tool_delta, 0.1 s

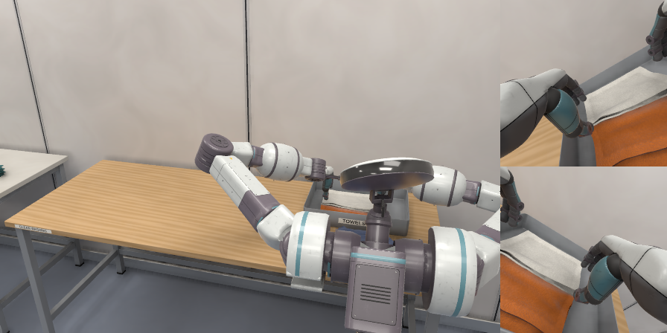R 548 879 1690, 5 95 30, 27 -30 92, 58, tips 21 19 153, 30 97 154, 6 98 155. L 330 881 1760, 14 95 28, -27 31 -91, 56, tips 21 -20 153, 30 -96 155, 6 -96 155. Base. Camera 1799, -1 40 92, 100 2 0

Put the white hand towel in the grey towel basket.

R499498475502500500504t500498500i500502500m500502500 L500501474499500500505t500502500i500498500m500499500 B500500500
